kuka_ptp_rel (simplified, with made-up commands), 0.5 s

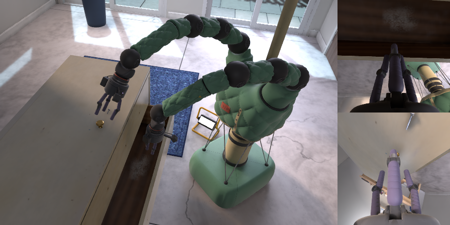R joints -9 55 8 41 -26 46 101, 843 -108 943, 55 5 -83, -83 -8 -55, 60. L joints -14 67 10 60 -23 44 14, 668 -31 683, 9 -9 -99, -26 -96 7, 27. Torso joints 100. Camera 1100 680 1692, -43 -59 -68, -83 56 5

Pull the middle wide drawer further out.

L: PTP_REL {A1 1.12, A2 6.11, A3 -0.20, A4 -4.91, A5 -0.49, A6 -1.21, A7 -0.45}
